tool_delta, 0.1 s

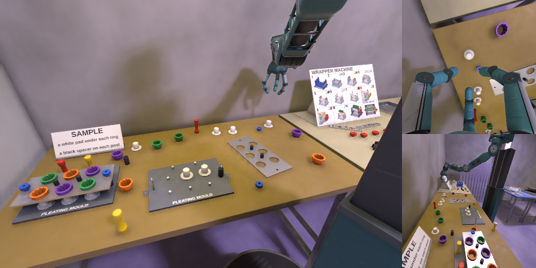R 375 302 981, 0 100 0, -47 0 -88, 48, tips 0 -33 153, 28 16 152, -28 16 153. Base. Camera 511, -2 49 87, 100 3 0

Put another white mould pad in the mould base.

R499500500500499500500t500500500i499500500m501499500 B500500500
